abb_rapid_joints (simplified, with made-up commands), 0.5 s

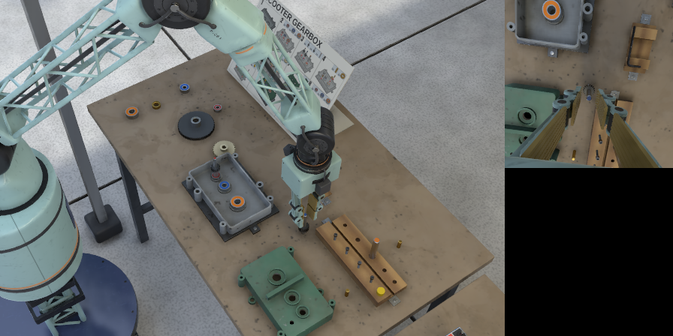R joints 35 44 107 1 29 55, 644 -431 93, 0 0 -100, 100 0 0, 31. Torso joints 154. Camera 6 -1146 1547, 33 50 -80, 84 -55 0
MoveAbsJ [35.2,43.8,107.0,0.5,29.3,54.6], v10, fine, tool0;
g_MoveTo 31.2;
Set_torso [154.4];

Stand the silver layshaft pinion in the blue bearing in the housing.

MoveAbsJ [35.1,44.0,107.1,0.5,28.8,54.7], v10, fine, tool0;
g_MoveTo 0.2;
